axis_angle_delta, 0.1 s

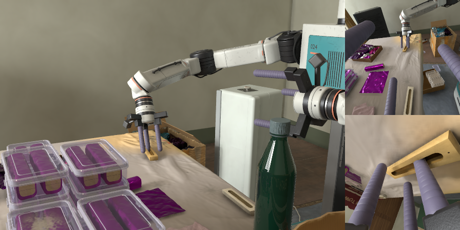R 713 -193 760, 8 51 -85, -13 -85 -52, 52. L 602 273 1032, 19 -98 -7, -98 -19 3, 116. Camera 1183 973 1220, -41 -87 -26, -90 43 0

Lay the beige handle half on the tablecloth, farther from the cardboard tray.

right position: 0.0 0.0 -0.4; gripper: 3.1
left position: 0.0 0.0 0.0; rotation: 0.87 -0.49 -0.01 0.1
